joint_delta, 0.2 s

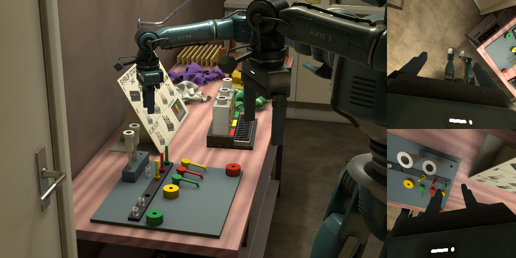R joints 77 73 -80 70 -92 86 -2, 453 -558 206, 0 0 -100, -3 -100 0, 46. L joints 126 43 -104 98 117 -98 53, 436 202 438, 0 0 -100, 0 -100 0, 110. Torso joints 462. Base. Camera 909 1178 884, -30 -87 -39, -95 33 0

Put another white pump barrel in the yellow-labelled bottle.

R506422504443485505495500 B500500500
